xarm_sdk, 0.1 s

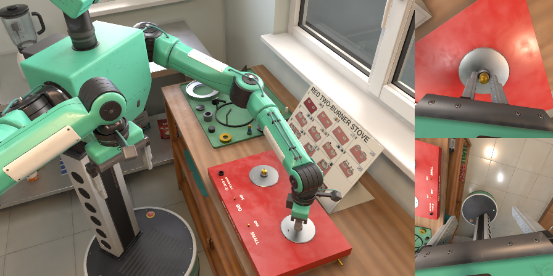R 421 -302 482, -1 0 -100, -30 -95 0, 110. L 747 38 99, 1 1 -100, 16 -99 0, 26. Base. Camera 876 -677 1055, -40 65 -65, 87 49 -6
right.set_servo_cartesian([421.4, -301.8, 482.0, -179.8, 0.4, -17.5])
right.set_gripper_position(850)
left.set_servo_cartesian([746.7, 38.4, 99.1, -179.8, -0.4, 9.5])
left.set_gripper_position(198)
base.move(0.0, 0.0, 0.0)

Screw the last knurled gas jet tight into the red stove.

right.set_servo_cartesian([421.4, -301.9, 482.0, -179.9, 0.4, -17.5])
left.set_servo_cartesian([747.0, 38.4, 99.0, -179.9, 0.0, 9.9])
